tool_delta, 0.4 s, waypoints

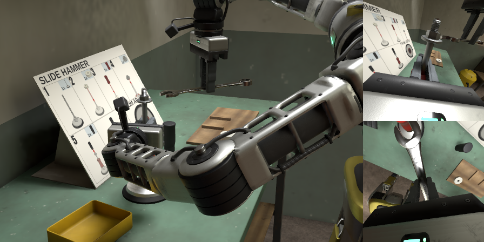R 60 308 1091, 0 100 0, -36 0 93, 19. L -82 378 1034, 17 2 99, 99 0 -17, 12. Base. Camera 546, 0 34 94, 100 1 0

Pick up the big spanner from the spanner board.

R508499498500500500490 L499498501500500500489 B500500500
